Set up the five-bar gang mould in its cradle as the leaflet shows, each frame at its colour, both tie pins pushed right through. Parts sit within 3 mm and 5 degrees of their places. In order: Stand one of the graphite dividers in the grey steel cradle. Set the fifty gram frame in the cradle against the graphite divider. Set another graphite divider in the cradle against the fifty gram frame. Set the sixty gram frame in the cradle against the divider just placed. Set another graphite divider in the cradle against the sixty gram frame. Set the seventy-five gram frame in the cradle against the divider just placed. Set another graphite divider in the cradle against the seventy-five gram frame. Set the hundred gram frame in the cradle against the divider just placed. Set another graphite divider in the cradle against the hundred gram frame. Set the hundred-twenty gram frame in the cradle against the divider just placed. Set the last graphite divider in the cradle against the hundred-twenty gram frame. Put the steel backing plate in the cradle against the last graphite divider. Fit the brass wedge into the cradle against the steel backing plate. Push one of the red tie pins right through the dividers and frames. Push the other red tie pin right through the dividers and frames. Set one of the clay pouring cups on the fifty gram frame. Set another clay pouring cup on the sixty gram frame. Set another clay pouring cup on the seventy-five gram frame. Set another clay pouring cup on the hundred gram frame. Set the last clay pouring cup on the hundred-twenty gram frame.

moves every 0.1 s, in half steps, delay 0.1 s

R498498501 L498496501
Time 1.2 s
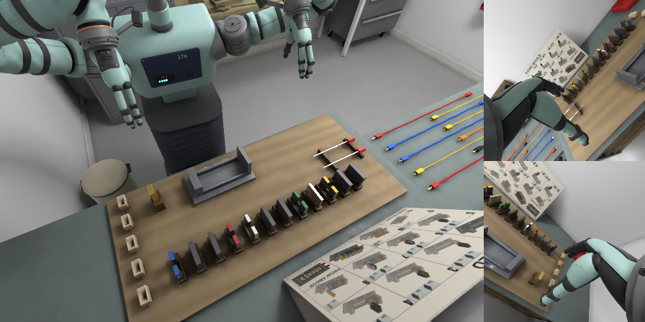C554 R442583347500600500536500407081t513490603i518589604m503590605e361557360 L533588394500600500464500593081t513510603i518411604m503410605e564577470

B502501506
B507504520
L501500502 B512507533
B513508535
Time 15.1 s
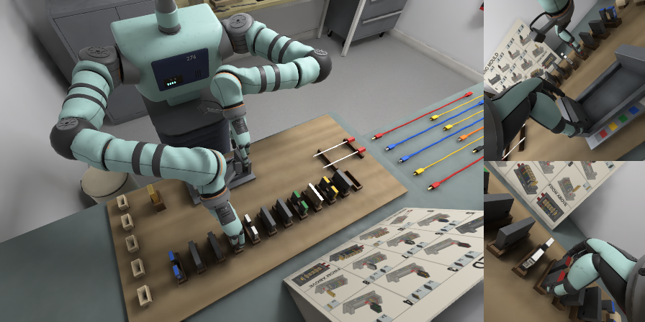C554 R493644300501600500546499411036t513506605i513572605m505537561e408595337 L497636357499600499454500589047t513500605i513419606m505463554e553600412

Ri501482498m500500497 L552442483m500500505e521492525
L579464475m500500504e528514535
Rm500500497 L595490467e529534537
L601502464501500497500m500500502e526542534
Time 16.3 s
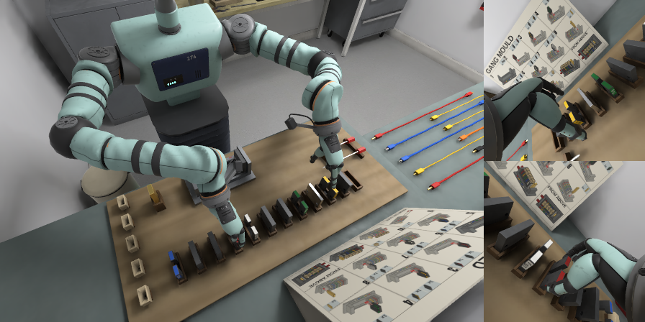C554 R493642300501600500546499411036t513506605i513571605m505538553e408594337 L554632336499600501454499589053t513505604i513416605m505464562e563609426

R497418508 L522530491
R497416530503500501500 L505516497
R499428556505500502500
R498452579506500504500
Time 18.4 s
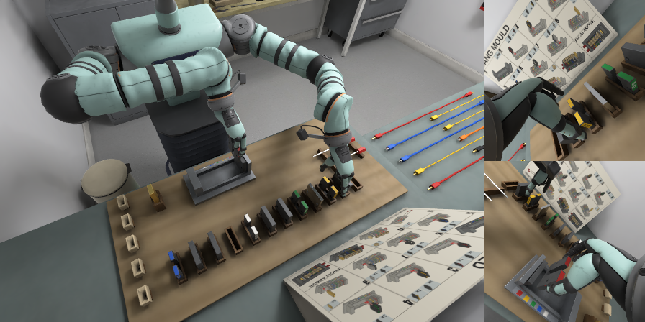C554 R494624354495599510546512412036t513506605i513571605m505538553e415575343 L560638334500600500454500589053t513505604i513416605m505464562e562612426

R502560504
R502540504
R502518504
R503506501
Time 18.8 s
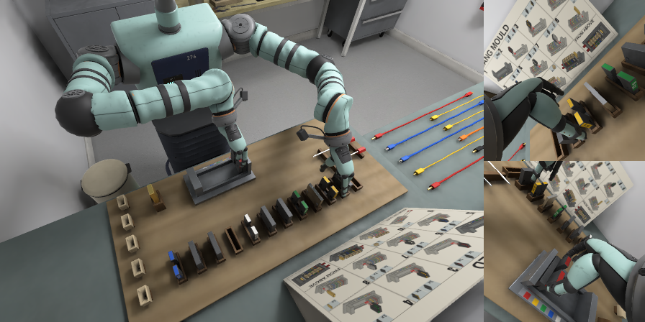C554 R495636354495599511545512411036t513506605i513571605m505538553e417582341 L560638334500600500454500589053t513505604i513416605m505464562e562612426

R502500499
R502502504495500498500t500517498
R502506508491500495500
R498508510488500495500
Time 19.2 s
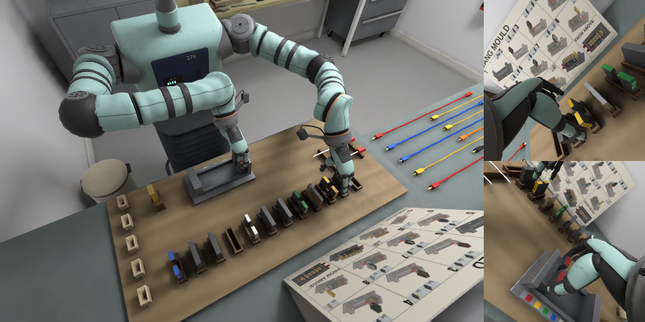C554 R496638354495599509545510411036t512506605i513571605m505538553e418582342 L560638334500600500454500589053t513505604i513416605m505464562e562612426

R494512510488500493500
R495510509490500494500
R495508507494500496500
hold
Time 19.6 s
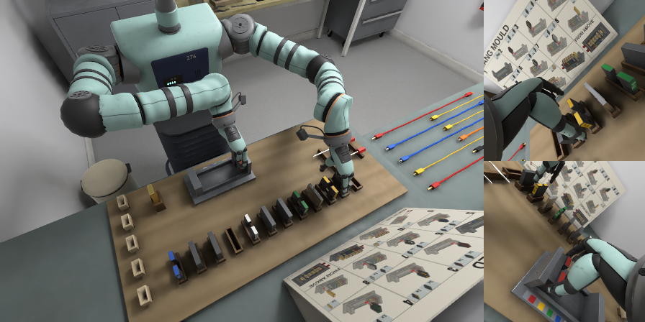C554 R495640356500600501545501411036t511506604i512571605m505538553e419583342 L560638334500600500454500589053t513505604i513416605m505464562e562612426

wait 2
Rt501508500i501491500
R499496503t499500500i500499500
Rt500499500i500501500
R498494501t500498500i500501500
R498492501t500498500i500502500
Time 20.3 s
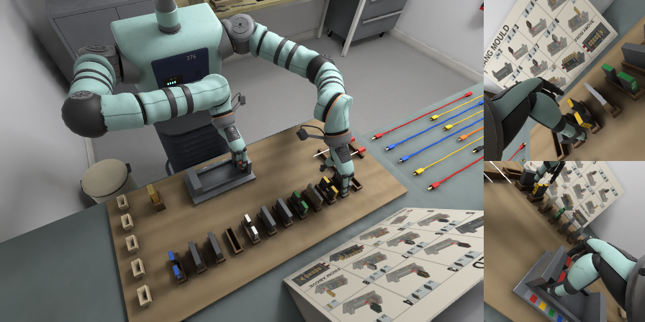C554 R495641356500600500545500411038t511505604i512573605m505538553e419583342 L560638334500600500454500589053t513505604i513416605m505464562e562612426

R496490502t500497500i500502500
R496474502t501492500i501508500m500499503
R499456498t501491500i500509500m500498506
R506444481t501493500m500498506
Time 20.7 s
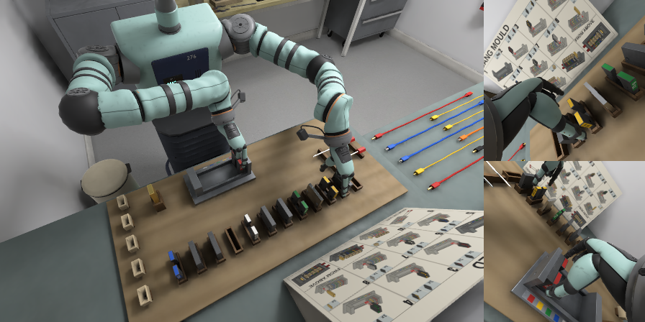C554 R495637356500600500545500411046t511500605i512578605m505537554e419581342 L560638334500600500454500589053t513505604i513416605m505464562e562612426

R516442459t501497500i500503500m500499506
R526462434m500500504
R535488416m500501503
R538502410
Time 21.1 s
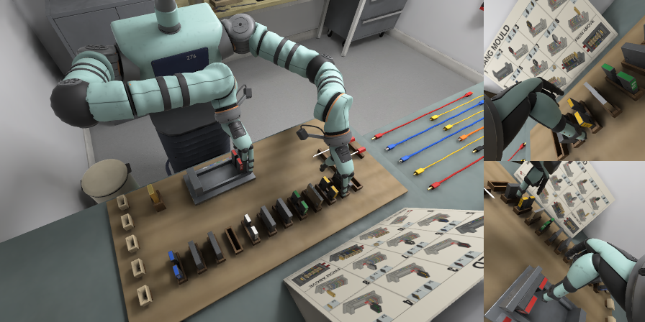C554 R499628347500600500545500411053t512495604i512584605m505536560e417577343 L560638334500600500454500589053t513505604i513416605m505464562e562612426

R538506408
R537508411m500500501
R537510411499500498500
R534520419
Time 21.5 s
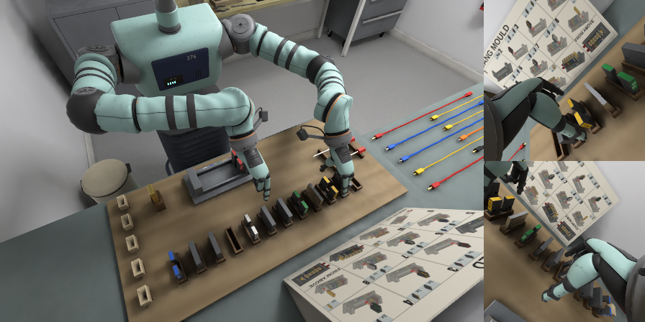C554 R509629325500600501545501411053t513495605i512584605m505537562e422581343 L560638334500600500454500589053t513505604i513416605m505464562e562612426

R528530430
R517534454
R506530479
R500518496
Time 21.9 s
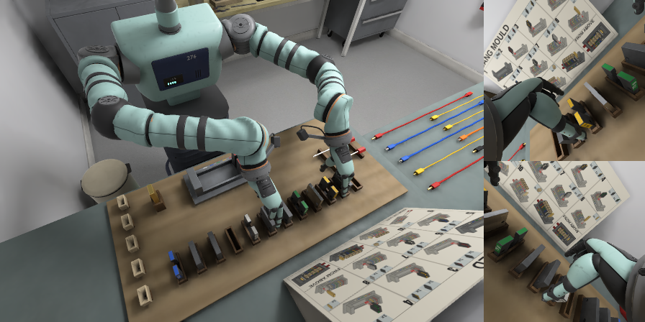C554 R515636312500600501545501411053t513495605i512584605m505537563e429588345 L560638334500600500454500589053t513505604i513416605m505464562e562612426

Re506518499
hold
hold
R498510501t500503500i500498500
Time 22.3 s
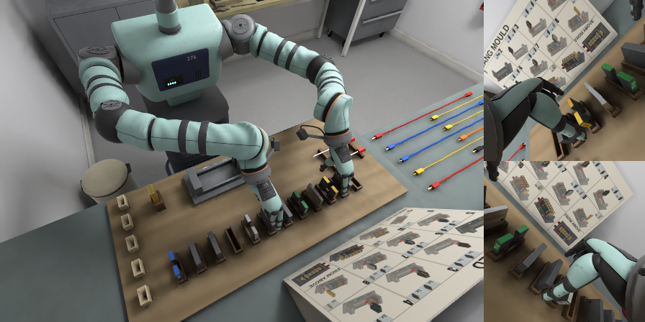C554 R515638312500600501545500411053t513495605i512584605m505537563e430591345 L560638334500600500454500589053t513505604i513416605m505464562e562613426

R496524502t500508500i500492500
R496528502498500501500t500512500i500489500
R499526503t500511500i500489500
R499514503i500495500
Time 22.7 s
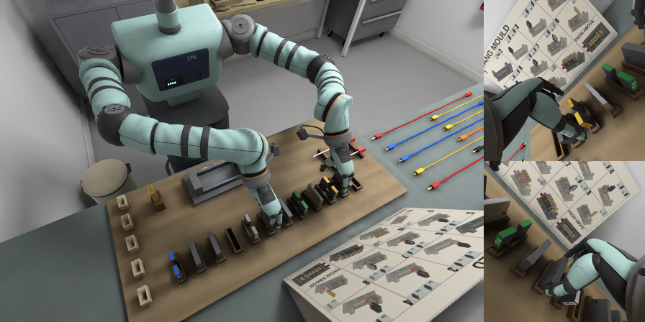C554 R515643311500600500545500411039t513503605i513575606m505537563e430593345 L560638334500600500454500589053t513505604i513416605m505464562e562613426

Ri500496500m500500499
R496498502t501509500i501490500m500500497
Rt501515499i501484499
Rm500500497
Rt501517498i502483498m500500497
hold
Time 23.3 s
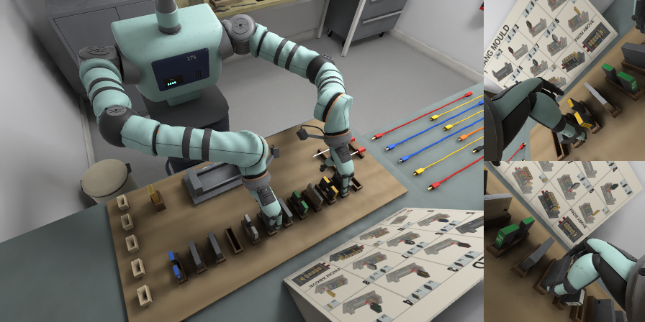C554 R515644312500600500545500411035t513507605i512572605m505537559e430595345 L560638334500600500454500589053t513505604i513416605m505464562e562613426

Rm500500497
hold
hold
Rm500500498
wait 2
R496494502i500484499m500501498
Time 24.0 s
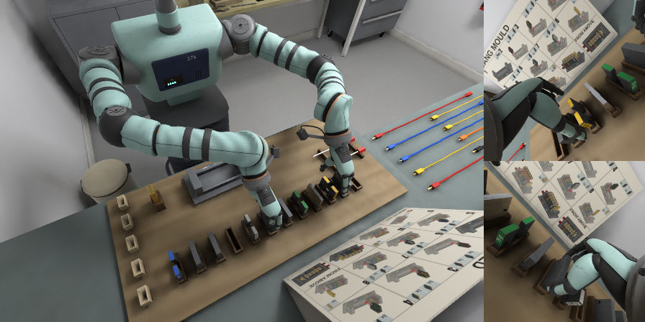C554 R515644312500600500545500411035t513506604i514571605m505537555e430595345 L560638334500600500454500589053t513505604i513416605m505464562e562613426

R496478502
R496458502
R495432504
R492412511
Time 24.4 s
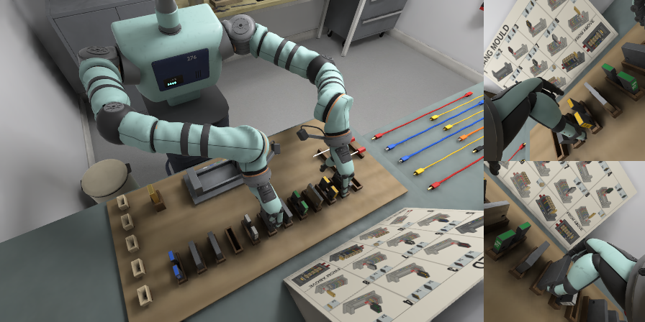C554 R515639312500600500545500411035t513507604i512572605m505538553e430592345 L560638334500600500454500589053t513505604i513416605m505464562e562613426

R478414533503500501500
R463430560506500504500
R451458577506500504500
R446480589506498504500e456476488
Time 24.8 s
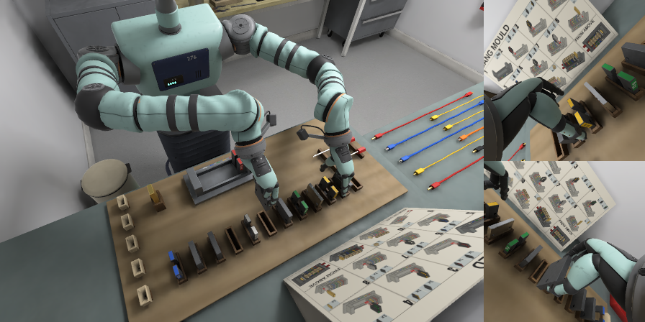C554 R511624319499600502545502411035t513507604i512572605m505538553e425580345 L560638334500600500454500589053t513505604i513416605m505464562e562612426

R445492592506500504500e459486489
R445496592506500504500
R446496589508500503500
R449498583509500505500
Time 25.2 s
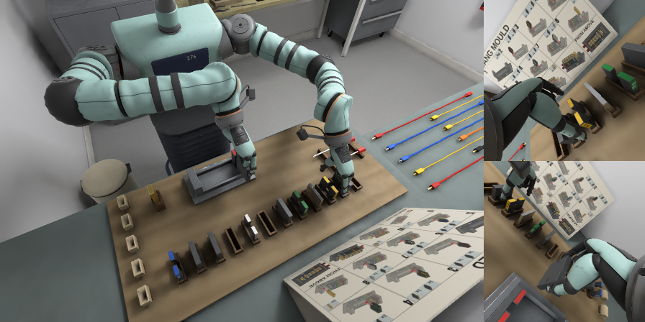C554 R498622340497600506546506411035t513507604i512572605m505538553e416575343 L560638334500600500454500589053t513505604i513416605m505464562e562612426

R460498564507500505500
R474498542506500504500
R486498522
hold
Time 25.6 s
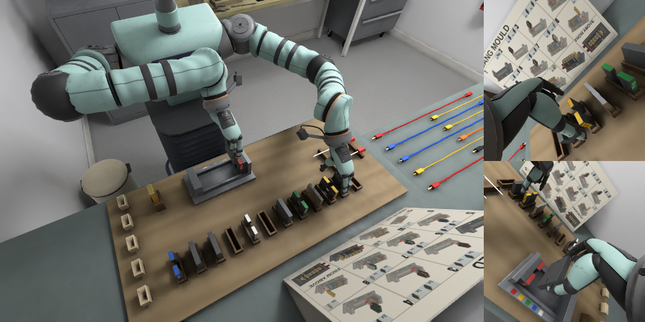C554 R491622352495599510545511412035t513507604i512572605m505538553e412572343 L560638334500600500454500589053t513505604i513416605m505464562e562612426

R498496501501500502500
R498496501
hold
R496502502
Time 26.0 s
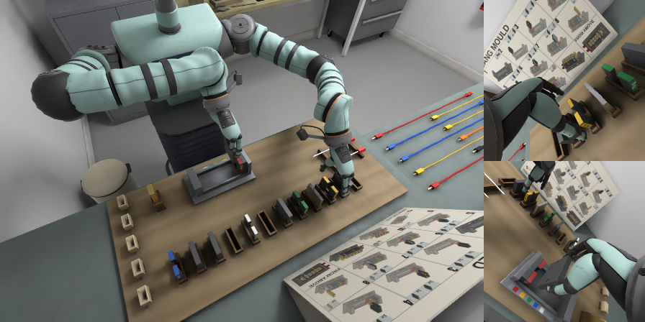C554 R491622353494599511545512412035t513507604i512572605m505538553e412572343 L560638334500600500454500589053t513505604i513416605m505464562e562612426

R499524503
R503548505498498501500
R504560505e518542491
R504560503e515546490
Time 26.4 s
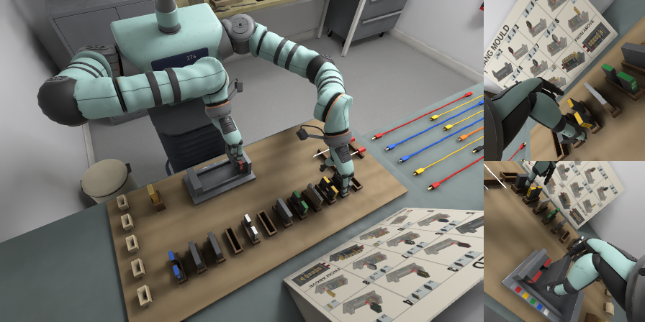C554 R492629353493599510546512412035t513507604i512572605m505538553e413574342 L560638334500600500454500589053t513505604i513416605m505464562e562612426

R502540504500500500500
R502518504
R501506502
R503500501
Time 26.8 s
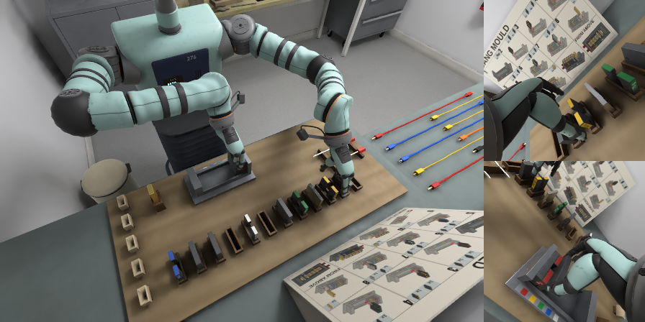C554 R493637353493599510546512412035t513507604i512572605m505538553e416581341 L560638334500600500454500589053t513505604i513416605m505464562e562612426

R504502503495500498500
R501506506491500495500
R498508510488500493500
R495510512488500493500
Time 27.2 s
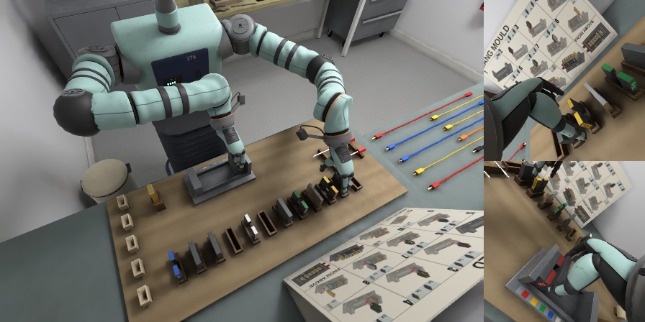C554 R493639354495600505546507411035t511507604i512572605m505538553e417581341 L560638334500600500454500589053t513505604i513416605m505464562e562612426

R495510509491500495500
R496508506494500496500
hold
hold
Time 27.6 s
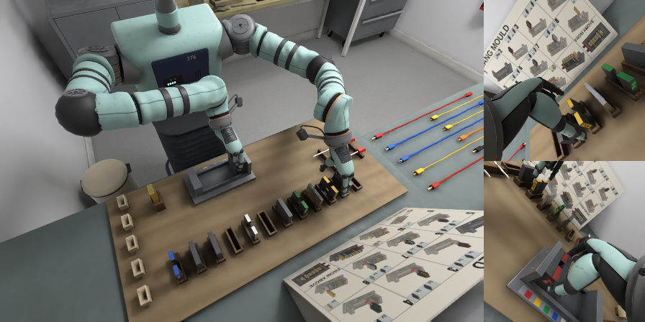C554 R493641355499600499546500411035t512507604i512572605m505538553e417581341 L560638334500600500454500589053t513505604i513416605m505464562e562613426

hold
Rt501512499i502487499 L498510501t500497500i500503500
Rt500504500i500496500 L498524501t500491500i500508500
R499496503t500499500i500501500 L496530502499500498500t500488500i500512500
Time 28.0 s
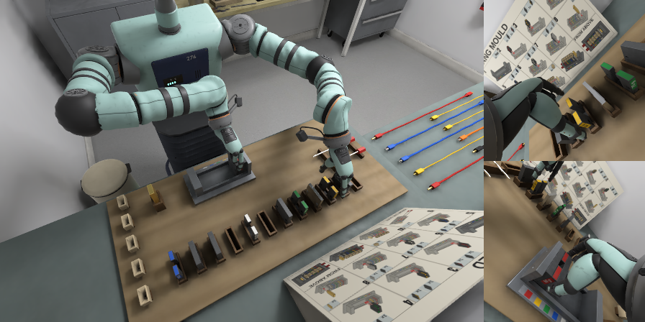C554 R493641355499600499546500411035t512507604i512572605m505538553e417581341 L560640334500600500454500589051t513504605i513418606m505464562e562613426

Rt500499500i500501500 L497526504t500488500i500511500
R496494502t500498500i500502500 L497514504t500499500i500501500
R496490502t500498500i500502500 Lt500495500i500505500m500500499
R498474501t500493500i500505500m500500501 Lt501488500i501511500m500500497
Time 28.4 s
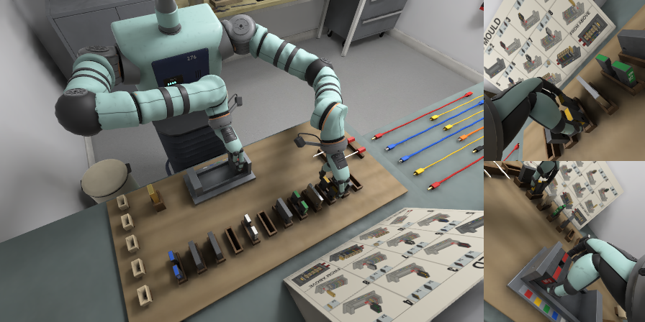C554 R493641355499600499546500411038t512505604i511574605m505538553e417581341 L560645334500600500454501589037t513495605i513426605m505464562e562616427

R496456497t501490500i501510500m500499505 Lt501483499i501517499
R494442478i501508500m500500505 Lm500500497
R489440454i501504500m500500505 Lt501483498i501517498m500500497
R483460428m500500505
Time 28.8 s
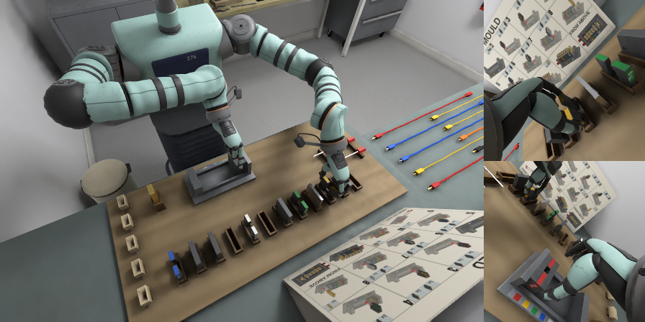C554 R492633353499600499546500411052t512496604i512584605m505537557e415576342 L560645334500600500454501589035t513493605i513428606m505464559e562616427

R480486409e454520483 Lm500500497
R479500401m500499503
R479504401501500497500
R479504403m500500501 Li501516499m500500498
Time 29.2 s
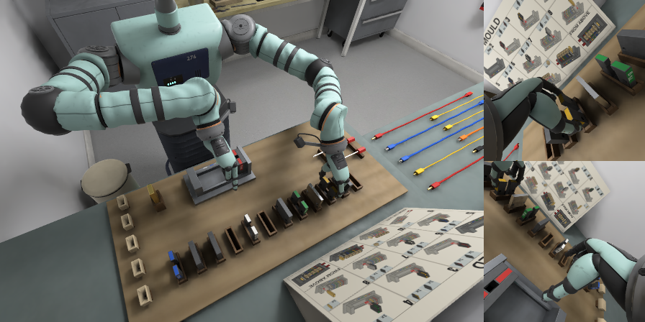C554 R489628331499600500546500411053t513495604i512584605m505537562e405578339 L560645334500600500454501589035t513493604i513428605m505463556e562616427

R479504403499502498500
R477506402
R478508404 L498494501m500499498
R481516411 L498478501
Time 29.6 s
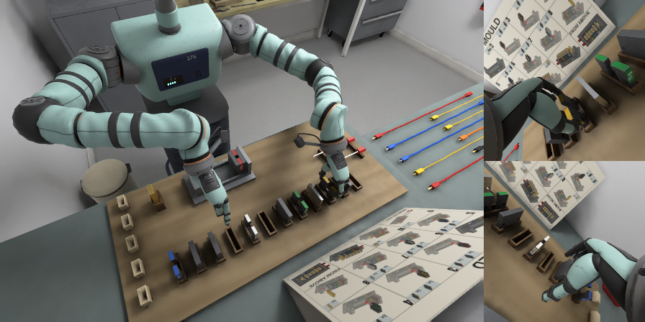C554 R484630309500600501545501411053t513495604i512584605m505537562e399582337 L560645334500600500454501589035t513493604i513428605m505463554e562616427

R485526423 L498456501
R489530450 L495428503
R494528478 L487410506
R496516495 L460414513503500501500
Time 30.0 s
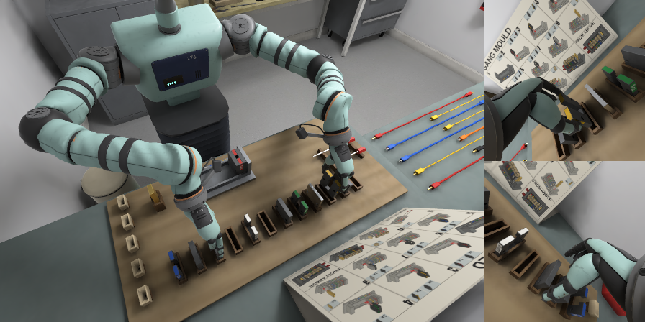C554 R482636295500600501545501411053t513495604i512584605m505537562e398588336 L559634334500600500454501589035t513493604i513428605m505462553e562612426

L429432519
L407460523504500503500
L397482526505500502500
L392494526505500502500
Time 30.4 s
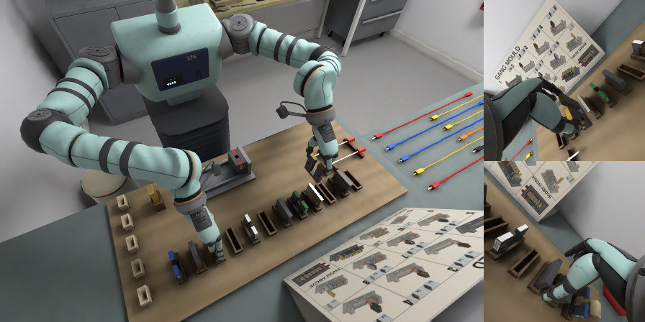C554 R481638295500600500545500411053t513495604i512584605m505537562e398589336 L543622338500600502454498589035t513493604i513428605m505462553e561604423

L392496526504502505500
L393496528504502505500
L392496529506500504500
R499496503 L392496529
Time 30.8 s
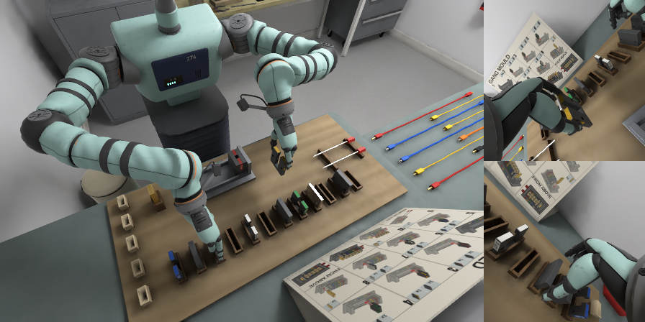C554 R481638294500600500545500411053t513495604i512584605m505537562e398589336 L520622344498600505455495589035t513493604i513428605m505462553e558599418

L392496526504500503500
L397496526506500504500
L406496526506500504500e457478461
L427496520504502505500e465488470
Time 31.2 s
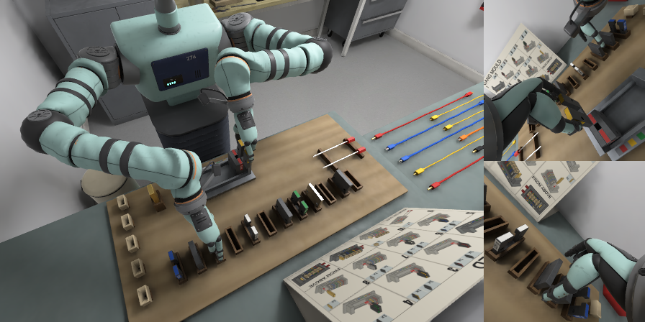C554 R481638294500600500545500411053t513495604i512584605m505537562e398589336 L497622349497600509454491588035t513493604i513428605m505462553e550590410

L452496512504502503500e474492479
L477496507
L494496505501500502500
hold
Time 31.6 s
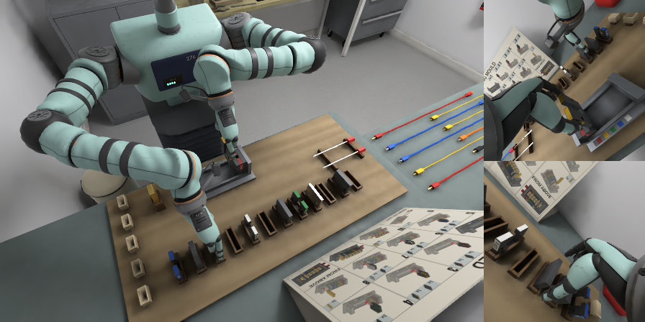C554 R481638294500600500545500411053t513495604i512584605m505537562e398589336 L488621351495599511455488589035t513493604i513428605m505462553e544587405

hold
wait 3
R502496504
hold
hold
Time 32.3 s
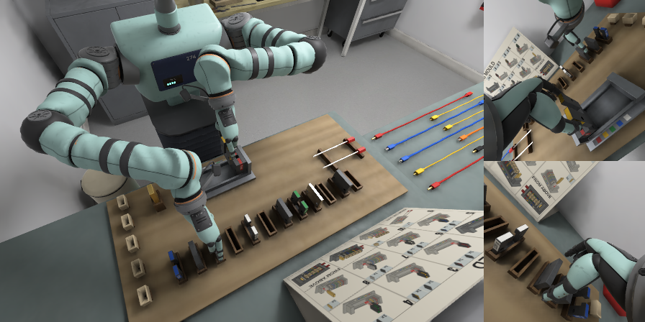C554 R481638294500600500545500411053t513495604i512584605m505537562e398589336 L488621351495599511455488589035t513493604i513428605m505462553e544587405

hold
L501526502
L502554504498498501500
L503564505
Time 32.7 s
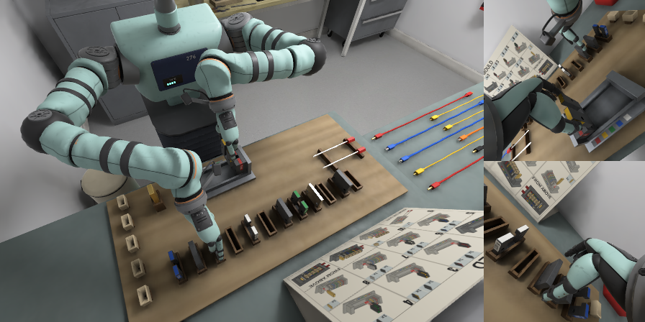C554 R482638295500600500545500411053t513495604i512584605m505537562e398589336 L489626351495599511455488589035t513493604i513428605m505462553e544589405

L504560505
L505542506
L504520507e504528503
L504506503e503520501
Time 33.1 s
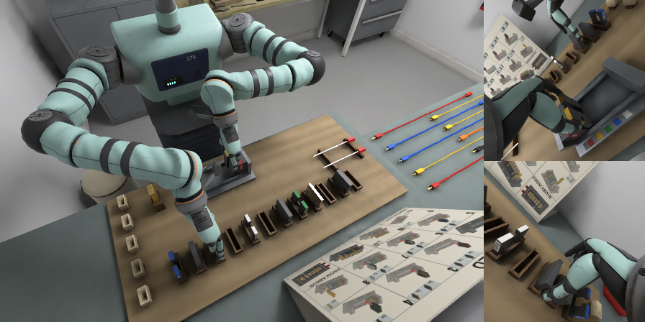C554 R482638294500600500545500411053t513495604i512584605m505537562e398589336 L490637352494599510455488588035t513493604i513428605m505462553e546598406

L504502500499500498500e500514500
L505502502496500497500
L504504507491500495500
L499508512488500493500
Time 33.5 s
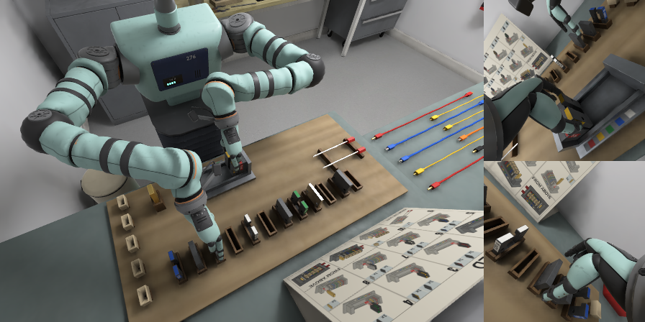C554 R482638295500600500545500411053t513495604i512584605m505537562e398589336 L491639352496600508454491589036t514493604i513428605m505462553e547600406

L496512511488500493500
L495510509489500496500
L496506506494500496500
L497502504
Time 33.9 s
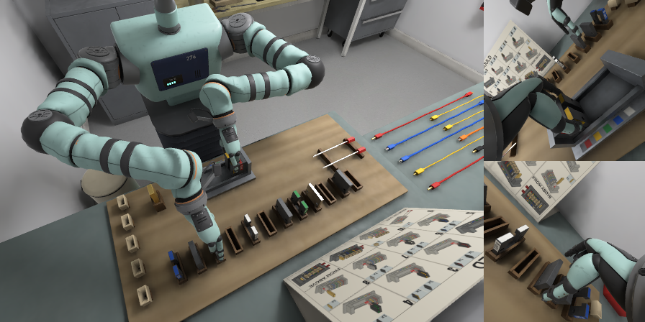C554 R482638294500600500545500411053t513495604i512584605m505537562e398589336 L490641353500600500454500589036t514493604i513428605m505462553e547602406

hold
hold
R499510503t500504500i500498500 Lt500487499i501512499
R501524502t500510500i500493500 L499498503t500496500i500504500
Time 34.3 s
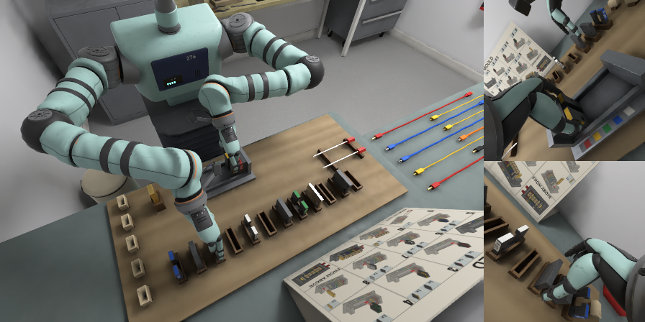C554 R482638295500600500545500411053t513495604i512584605m505537562e398589336 L490641353501600499454501589036t513493604i513428605m505462553e547602406

R501528502t500513500i500489500 L499496503t500501500i500499500
R501524502t500512500i500490500 Lt500502500i500499500
R499512503t500505500i500491500 L499494503t500502500i500498500
R499502503t500501500i500501500 L500488504t500502500i500498500
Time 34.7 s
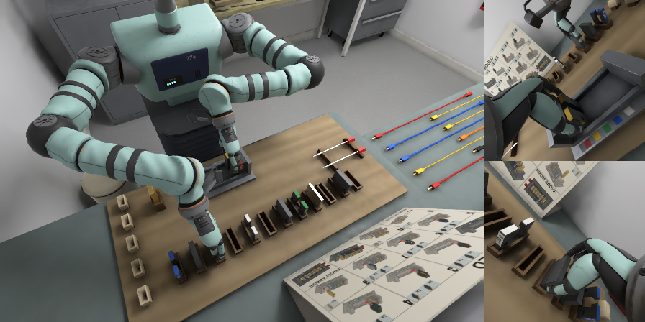C554 R482644294500600500545500411036t513506604i512574606m505537562e399592336 L490641353501600500454501589039t513495604i513426605m505462553e547601406

Rt500507500i500495500m500500499 L500470504t500506500i500494500m500500502
Rt501515499i501489500m500500497 L504452498t500510500i500491500m500501505
Rt501518498i501483499 L523442484m500502506
Rm500500497 L549442469t500505500m500501506
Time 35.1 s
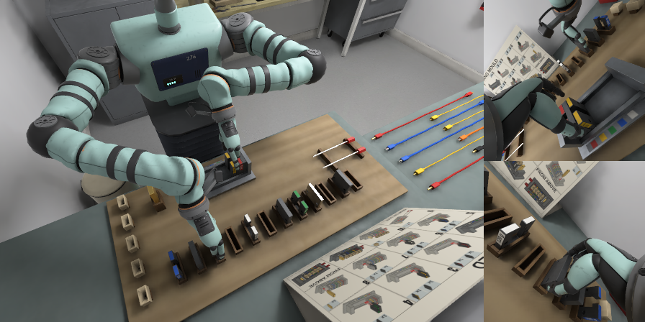C554 R482644295500600500545500411035t513508604i512574606m505537561e399593336 L491634353501600500454501589049t513502605i513418605m505463555e547597406

Rt501517498i502482498m500500497 L574464455m500500505e527522523
Ri502482499 L588490448
Rm500500497 L593504444500500500500m500499502
Ri501483499 L594504443m500500501
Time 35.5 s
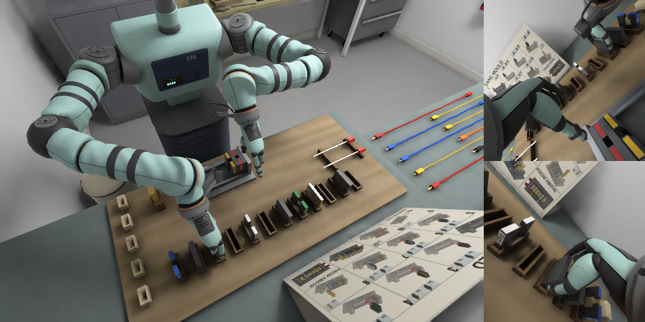C554 R482644295500600500545500411034t513508604i513573605m505537557e399593335 L507629342500600500454500589053t513505604i513416605m505464561e551599411

L593506444m500500501
Rm500500498 L591508444
L585516447
R499494503 L576526452
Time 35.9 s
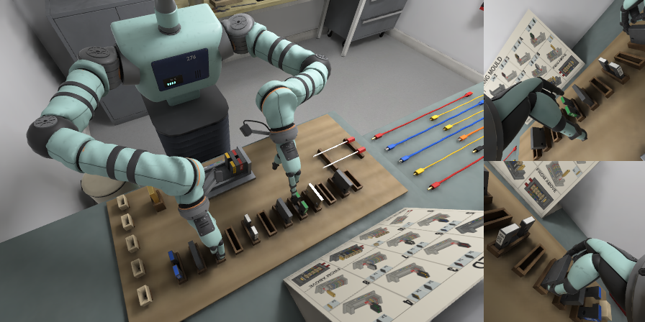C554 R482644295500600500545500411034t513508604i513573605m505537555e399593335 L528630329500600501454499589053t513505604i513416605m505464562e554604413

R499480503m500501498 L551534468
R499460503 L524532486
R498434505 L507518496
R499414512
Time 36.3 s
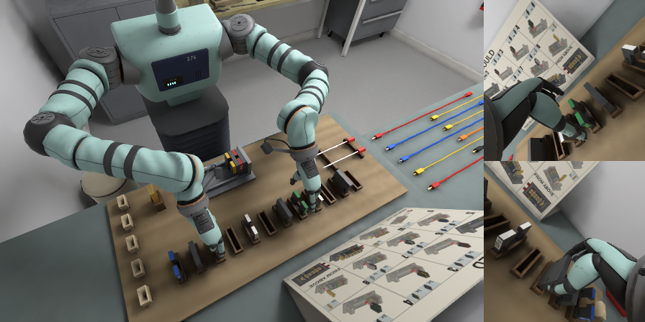C554 R482639295500600500545500411035t513508604i513573605m505538553e399590336 L537637323500600500454500589053t513505604i513416605m505464562e553609413

R501416535503500501500e504464507
R505428560504500503500 L499498503
R507454583505500502500
R508478598505500502500
